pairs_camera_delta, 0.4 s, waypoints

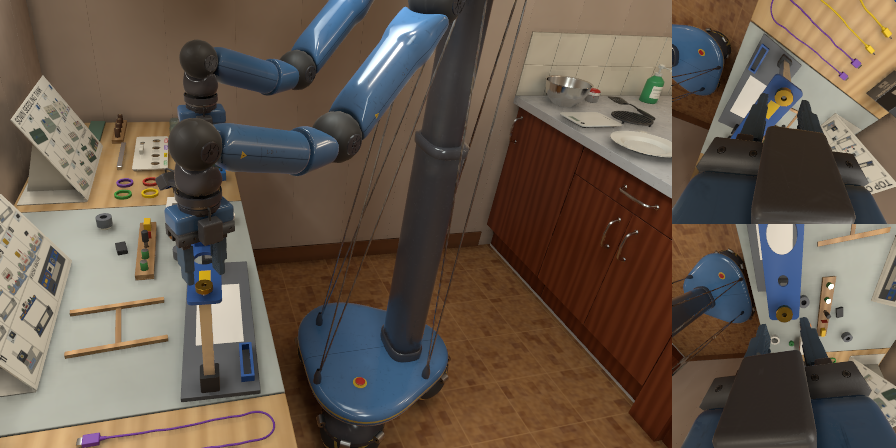R -296 -144 1150, -8 85 52, -93 12 -34, 44. L -220 76 849, -8 85 52, -78 27 -56, 44. Base. Camera 813, 8 -85 -52

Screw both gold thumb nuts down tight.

R: position x=-1 y=+4 z=+3 rotation rx=+1.3 ry=-14.1 rz=-8.6 | L: position x=+0 y=+0 z=+0 | base forward=+0 left=+0 turn_left=+0.0
